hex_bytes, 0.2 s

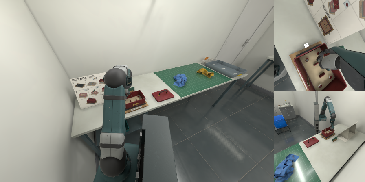R -64 616 611, 41 80 -44, -55 60 58, 0, tips 33 78 95, 29 110 122, 5 41 64. Base. Head -83 41. Camera 723, 0 66 75, 100 0 0

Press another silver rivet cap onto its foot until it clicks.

80183E84F800800800FFF800800800800800800800800800800800800800800
